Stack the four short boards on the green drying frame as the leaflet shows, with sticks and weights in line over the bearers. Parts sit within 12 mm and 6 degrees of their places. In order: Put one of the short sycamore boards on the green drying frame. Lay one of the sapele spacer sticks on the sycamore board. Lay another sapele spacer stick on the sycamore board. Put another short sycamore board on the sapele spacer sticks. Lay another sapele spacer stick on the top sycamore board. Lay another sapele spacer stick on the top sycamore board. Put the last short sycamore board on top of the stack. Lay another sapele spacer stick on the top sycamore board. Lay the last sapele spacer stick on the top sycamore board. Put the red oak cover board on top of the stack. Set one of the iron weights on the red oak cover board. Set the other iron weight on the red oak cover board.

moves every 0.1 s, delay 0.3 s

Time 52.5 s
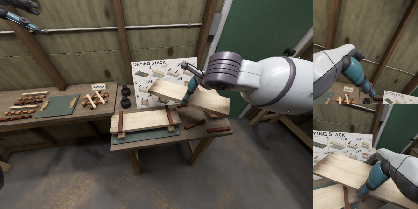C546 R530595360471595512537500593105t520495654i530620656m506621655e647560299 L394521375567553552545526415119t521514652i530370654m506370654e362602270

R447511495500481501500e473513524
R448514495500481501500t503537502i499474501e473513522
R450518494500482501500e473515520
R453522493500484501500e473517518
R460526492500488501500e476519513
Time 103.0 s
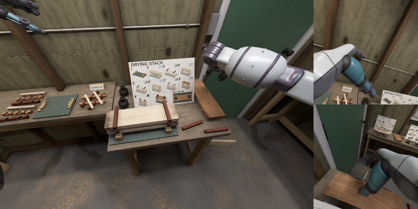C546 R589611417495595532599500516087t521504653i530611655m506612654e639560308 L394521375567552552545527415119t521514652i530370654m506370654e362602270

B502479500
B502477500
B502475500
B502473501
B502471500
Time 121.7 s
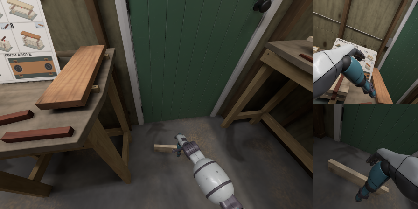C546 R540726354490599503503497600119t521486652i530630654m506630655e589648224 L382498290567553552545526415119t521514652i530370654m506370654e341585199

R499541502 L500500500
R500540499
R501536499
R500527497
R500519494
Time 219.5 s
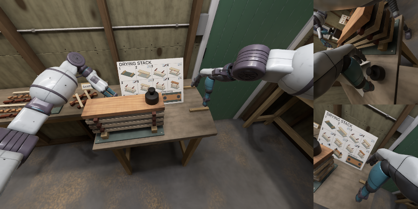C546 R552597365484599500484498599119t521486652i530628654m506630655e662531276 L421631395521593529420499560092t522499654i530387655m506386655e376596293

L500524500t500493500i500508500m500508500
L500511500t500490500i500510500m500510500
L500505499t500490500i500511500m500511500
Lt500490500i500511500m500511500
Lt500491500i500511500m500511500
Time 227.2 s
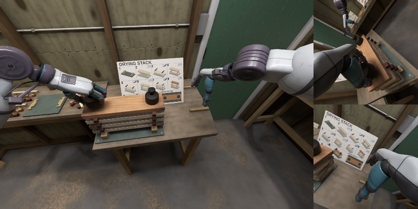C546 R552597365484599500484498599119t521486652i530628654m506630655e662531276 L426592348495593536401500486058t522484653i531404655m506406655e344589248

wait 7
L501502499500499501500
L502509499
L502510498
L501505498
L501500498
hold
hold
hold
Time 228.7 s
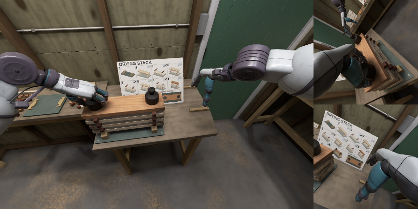C546 R552597365484599500484498599119t521486652i530628654m506630655e662531276 L427596348494593536401499485058t521484653i531404655m506406655e344590246

hold
hold
hold
hold
Lt502460490m500514496
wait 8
Lt503460491
hold
hold
L500499500
hold
hold
hold
hold
hold
L500501500t502473496i499518497m501509498
Lt500494500i500504500m500502500
L500500500t500501500i500499500m500499500
hold
L499499500i500499500m500499500
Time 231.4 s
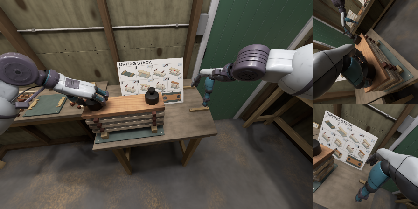C546 R552597365484599500484498599119t521486652i530628654m506630655e662531277 L427596348494593536401500485060t521485653i531404655m505405655e344590246

L499497500t500500499i500499500m500499500
L500489500t500503500i500497500m500496500
L500479500t500505500i499493500m500492500
L500468498t500506500i499490500m500490500
L500462494t500506500i499491500m501491500
L497466479t500503500i500495500
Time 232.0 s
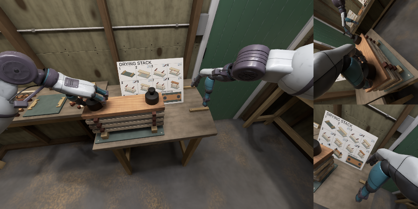C546 R552597365484599500484498599119t521486652i530628654m506630655e662531276 L427593348494593536401499485067t521488653i531400655m505401655e344588248

L494474463i500499500
L492477455
L491477454
L491481457
L492486461
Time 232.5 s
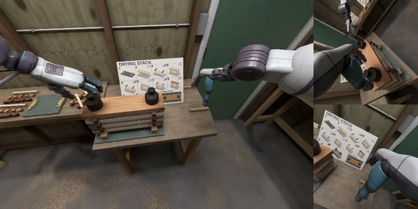C546 R552598365484599500484498599119t521486652i530628654m506630655e662531276 L425577336494593536401499485083t521494653i530390655m506391655e338579242

L494492468
L495497475
L497500485
hold
hold
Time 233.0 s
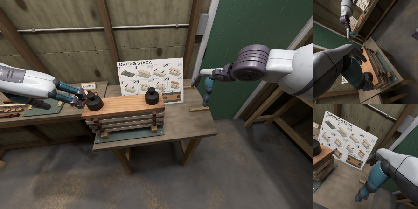C546 R552597365484599500484498599119t521486652i530628654m506630655e662531276 L422569317493593536401499485083t521494653i530391655m506391655e331565221

hold
hold
hold
L500500499500499500500
L499500499
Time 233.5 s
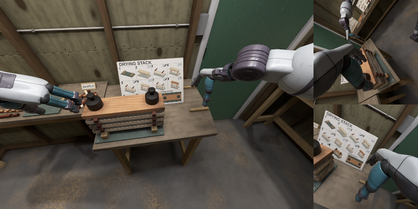C546 R552598365484599500484498599119t521486652i530628654m506630655e662531276 L421569314494593536401499485083t521494653i530391655m506391655e331564219

hold
hold
L500500500
hold
hold
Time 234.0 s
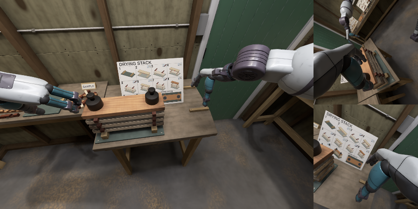C546 R552597365484599500484498599119t521486652i530628654m506630655e662531276 L421569314494593535401499484083t521494653i530391655m506391655e331564219

hold
hold
hold
hold
hold
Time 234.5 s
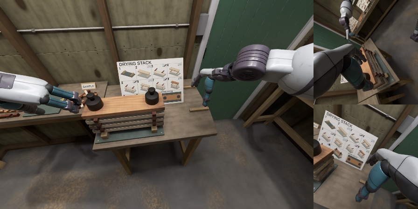C546 R552597365484599500484498599119t521486652i530628654m506630655e662531276 L421569314493593536401499484083t521494653i530391655m506391655e331564219

hold
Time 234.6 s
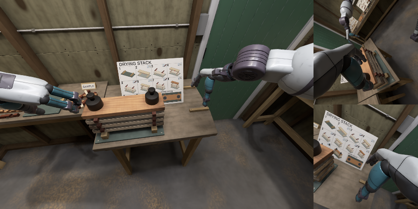C546 R552597365484599500484498599119t521486652i530628654m506630655e662531276 L421569314493593536401499484083t521494653i530391655m506391655e331564219

hold
hold
hold
hold
hold
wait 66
done
